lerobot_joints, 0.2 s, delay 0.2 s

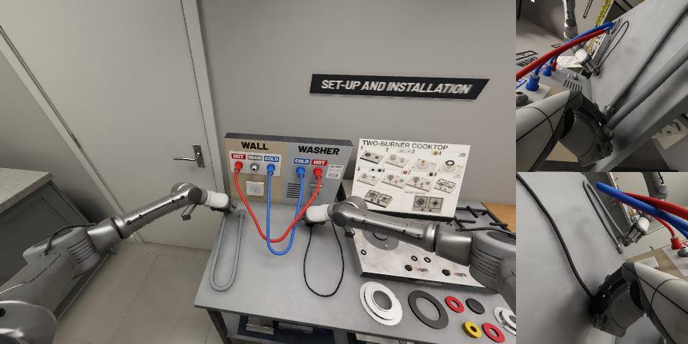R joints 54 45 -79 85 83 -24 -57, 698 -145 880, 43 1 -90, -4 100 0, 22, tips 15 30 134, 26 68 135, 7 68 135, -11 43 68. L joints 35 48 -45 87 86 -40 -71, 693 237 905, 43 -7 -90, -8 99 -12, 24, tips 15 -29 134, 25 -69 135, 7 -69 135, -11 -43 67. Torso joints 880. Base. Camera 142 13 1591, 77 11 -62, 14 -99 0
{"right_j1.pos": 54.4, "right_j2.pos": 44.9, "right_j3.pos": -79.4, "right_j4.pos": 85.4, "right_j5.pos": 83.1, "right_j6.pos": -23.6, "right_j7.pos": -56.7, "right_grip.pos": 21, "right_thumb_x.pos": 15.2, "right_thumb_y.pos": 29.6, "right_thumb_z.pos": 133.7, "right_index_x.pos": 25.6, "right_index_y.pos": 68.2, "right_index_z.pos": 135.2, "right_middle_x.pos": 6.5, "right_middle_y.pos": 67.5, "right_middle_z.pos": 135.3, "right_ring_x.pos": -10.7, "right_ring_y.pos": 43.2, "right_ring_z.pos": 68.2, "left_j1.pos": 34.7, "left_j2.pos": 47.5, "left_j3.pos": -45.4, "left_j4.pos": 87.4, "left_j5.pos": 85.7, "left_j6.pos": -39.6, "left_j7.pos": -70.7, "left_grip.pos": 23, "left_thumb_x.pos": 15.1, "left_thumb_y.pos": -29.2, "left_thumb_z.pos": 133.6, "left_index_x.pos": 24.8, "left_index_y.pos": -68.8, "left_index_z.pos": 134.9, "left_middle_x.pos": 7.2, "left_middle_y.pos": -69.4, "left_middle_z.pos": 134.9, "left_ring_x.pos": -10.7, "left_ring_y.pos": -43.5, "left_ring_z.pos": 67.2, "t1.pos": 880.3, "forward.pos": 0.0, "left.pos": 0.0, "turn_left.pos": 0.0}

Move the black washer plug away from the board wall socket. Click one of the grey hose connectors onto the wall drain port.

{"right_j1.pos": 55.1, "right_j2.pos": 44.9, "right_j3.pos": -80.7, "right_j4.pos": 85.3, "right_j5.pos": 83.4, "right_j6.pos": -22.8, "right_j7.pos": -56.5, "right_grip.pos": 7, "right_thumb_x.pos": 19.0, "right_thumb_y.pos": 66.5, "right_thumb_z.pos": 118.9, "right_index_x.pos": 22.6, "right_index_y.pos": 48.9, "right_index_z.pos": 128.3, "right_middle_x.pos": 5.6, "right_middle_y.pos": 48.2, "right_middle_z.pos": 126.4, "right_ring_x.pos": -10.7, "right_ring_y.pos": 43.7, "right_ring_z.pos": 63.4, "left_j1.pos": 35.8, "left_j2.pos": 54.6, "left_j3.pos": -43.9, "left_j4.pos": 98.5, "left_j5.pos": 84.5, "left_j6.pos": -40.8, "left_j7.pos": -63.1, "left_grip.pos": 9, "left_thumb_x.pos": 19.1, "left_thumb_y.pos": -66.0, "left_thumb_z.pos": 118.6, "left_index_x.pos": 22.6, "left_index_y.pos": -51.6, "left_index_z.pos": 128.4, "left_middle_x.pos": 5.8, "left_middle_y.pos": -50.5, "left_middle_z.pos": 126.9, "left_ring_x.pos": -10.7, "left_ring_y.pos": -44.6, "left_ring_z.pos": 62.2, "t1.pos": 880.1, "forward.pos": 0.1, "left.pos": 0.0, "turn_left.pos": 0.0}
